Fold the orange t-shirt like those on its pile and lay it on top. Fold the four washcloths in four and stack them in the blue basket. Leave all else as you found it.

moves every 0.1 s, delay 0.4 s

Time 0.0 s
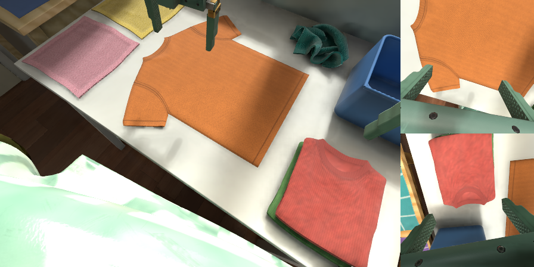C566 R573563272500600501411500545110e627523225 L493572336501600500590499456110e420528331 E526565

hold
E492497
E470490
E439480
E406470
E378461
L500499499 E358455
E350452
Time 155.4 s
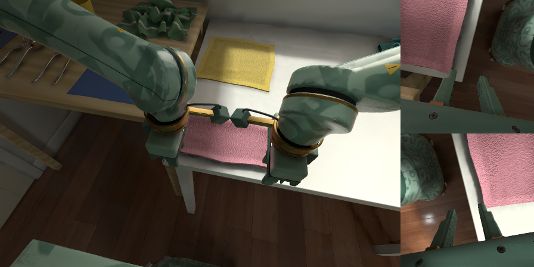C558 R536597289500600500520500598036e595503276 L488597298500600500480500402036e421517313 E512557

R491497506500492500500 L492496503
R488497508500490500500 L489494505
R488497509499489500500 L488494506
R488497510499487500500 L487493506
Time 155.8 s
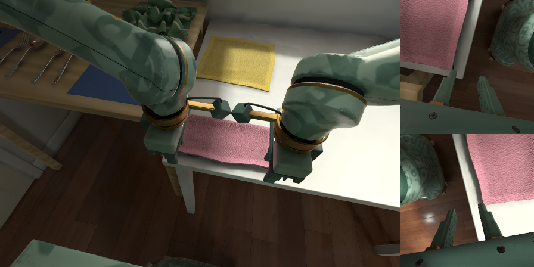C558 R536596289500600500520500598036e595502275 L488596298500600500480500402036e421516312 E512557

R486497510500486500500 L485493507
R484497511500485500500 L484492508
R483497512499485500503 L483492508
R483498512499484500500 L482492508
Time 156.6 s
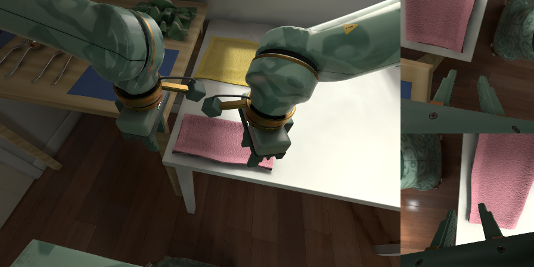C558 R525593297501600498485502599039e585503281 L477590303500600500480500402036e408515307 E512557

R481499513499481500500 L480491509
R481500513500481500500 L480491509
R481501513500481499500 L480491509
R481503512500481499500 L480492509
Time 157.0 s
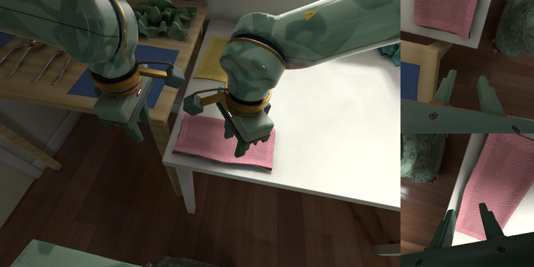C558 R518593303501600497460503592039e578505284 L469587307500600500480500402036e399515302 E512557

R481504512500482499500 L480492509
R482505512500483499500 L481492508
R483506511499483499500 L481493508
R483506511499483500500 L481493508
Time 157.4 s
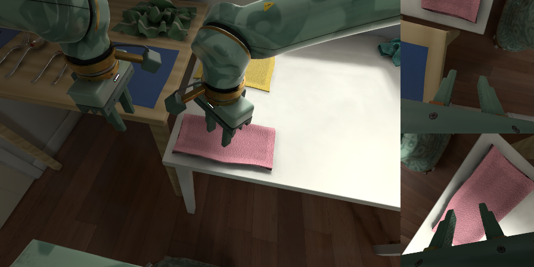C558 R509593308503600497436505577039e568507287 L461583312501600500480500402036e390516296 E512557

R484507510500484500500 L482493507
R485507510500485499500 L484494506
R485507509500486499500 L484495506
R486507508500486500500 L485495506
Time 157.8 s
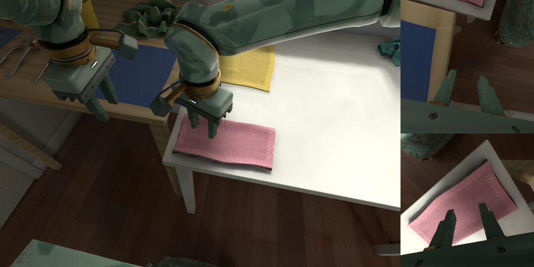C558 R502596314506600497418507557039e558511289 L452580316500600500480500402036e384517291 E512557

R488506507500488500500 L487495505
R489505506500489500500 L488495505
R490505505500491500500 L490496504
R495503503500495500500 L494498502
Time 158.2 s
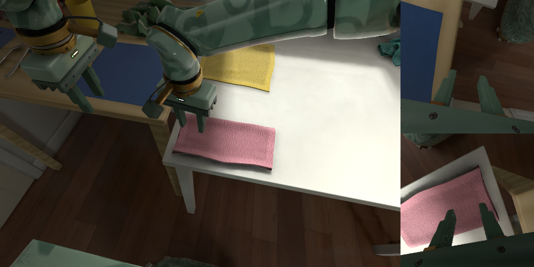C558 R495599318508600497408508537039e550516290 L445578319500600500480500402036e380519286 E512557

hold
hold
L500499499
R500500500
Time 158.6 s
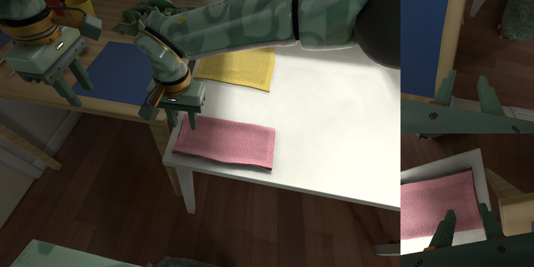C558 R490602321508600498403508521039e544519290 L440576321500600500480500402036e377520283 E512557

R500503500
R500508499
R501511499e501509502
R501513500e502513503
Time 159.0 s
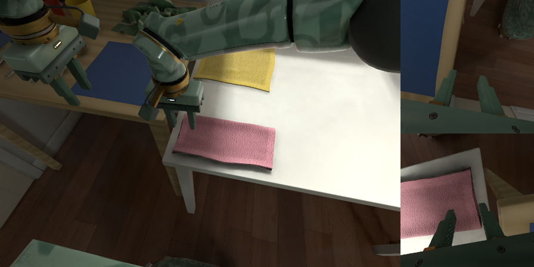C558 R490602321508600498402508520039e544520290 L439576321500600500480500402036e377521283 E512557

R501513500e502514503
R501513500e503513502
R501512499e501512502
R501510499
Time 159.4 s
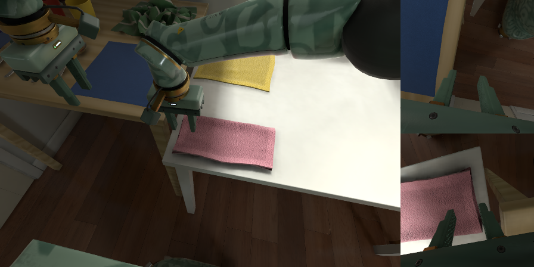C558 R490606321508600498402509520039e544522291 L439576321500600500480500402036e377520283 E512557

hold
hold
hold
hold
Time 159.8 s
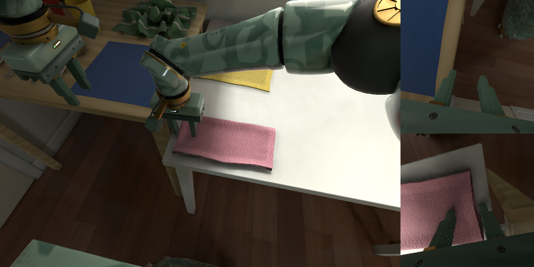C558 R490611321508600498402509520039e544528292 L439576321500600500480500402036e377520283 E512557

R501501500500500500494
R502501499
R502501499500500500492
R503501499
R503501499500500500494
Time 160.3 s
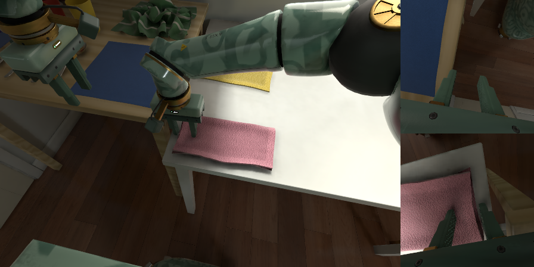C558 R490611322509600498402509520038e544528292 L439576321500600500480500402036e377521283 E512557

R504501499
R503501499500500500493
R504501499
R503501499500500501493
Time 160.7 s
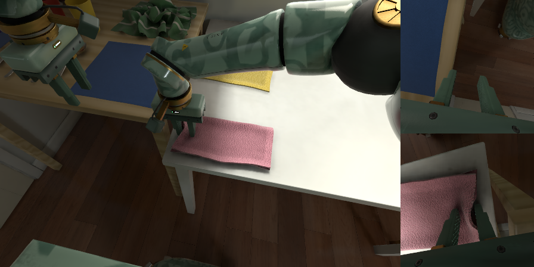C558 R491611321509600498403509520020e545528292 L439576321500600500480500402036e377521283 E512557

R504501499500500501493
R504502499500499500495
R504501499500499500495
R504501499500500500500
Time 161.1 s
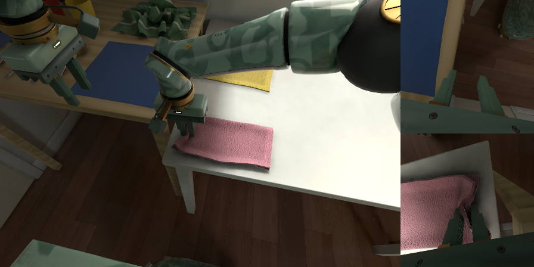C558 R493611321509600498403509520010e546527292 L439576321500600500480500402036e377521283 E512557

R503502499
hold
hold
R503494498501500502500
